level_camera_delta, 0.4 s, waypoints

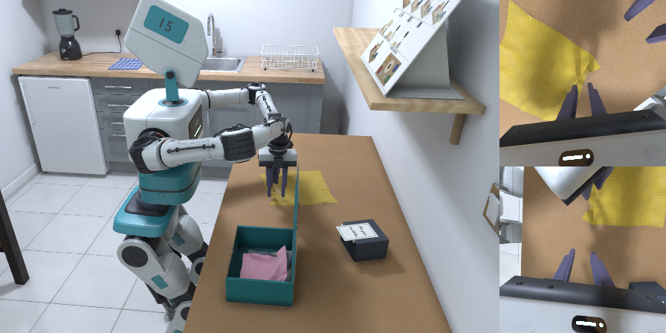R 97 763 1245, -1 100 0, 100 1 0, 39. L 94 808 1397, 1 100 0, -69 0 -72, 25. Base. Camera 1673, 0 47 88, 100 0 0

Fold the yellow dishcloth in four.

R498518534500494499500 L485490572501533500505 B500500500
